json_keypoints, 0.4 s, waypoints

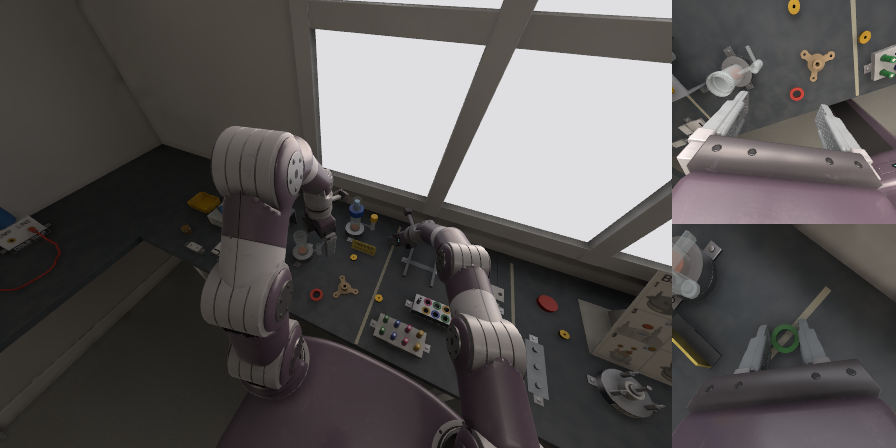R 664 63 19, 37 43 -82, 76 -65 0, 39. L 392 260 222, -1 0 -100, -54 -84 0, 94. Base. Camera 15 34 794, 60 28 -75, 42 -91 0
{"right": {"points": [620.1, 10.9, 117.4, 641.5, 82.2, 18.7, 686.8, 43.8, 18.7]}, "left": {"points": [392.9, 259.8, 341.5, 360.9, 212.0, 221.8, 423.0, 307.6, 221.3]}, "base": [0.0, 0.0, 0.000]}

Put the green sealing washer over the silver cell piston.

{"right": {"points": [616.0, 7.0, 150.1, 641.0, 76.5, 51.2, 683.1, 37.5, 51.1]}, "left": {"points": [392.9, 259.6, 341.6, 361.0, 211.9, 221.8, 423.0, 307.5, 221.4]}, "base": [0.0, -0.2, 0.000]}
